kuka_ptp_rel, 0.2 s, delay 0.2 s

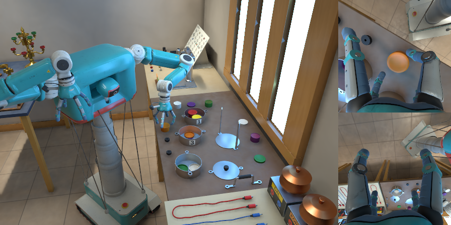R joints 91 86 -50 123 123 -107 -24, 315 -302 1162, 0 0 -100, 0 100 0, 126, tips 0 -73 123, 72 0 123, 0 72 123, -72 0 123. L joints 43 64 -61 136 -121 75 -68, 322 209 838, 14 -20 -97, -83 -55 -1, 68, tips 0 41 123, 92 0 112, 0 -41 123, -94 0 110. Torso joints 438. Base. Camera 1259 -746 1761, -58 61 -54, 74 67 -3

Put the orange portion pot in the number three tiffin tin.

L: PTP_REL {A1 -1.07, A2 -0.89, A3 -0.97, A4 -1.11, A5 -1.91, A6 -0.74, A7 -0.34}
L: GRIP(63.3)
L: SET_thumb({thumb_x 0.0, thumb_y -3.8, thumb_z 0.0})
L: SET_middle({middle_x 0.0, middle_y 4.7, middle_z -0.8})
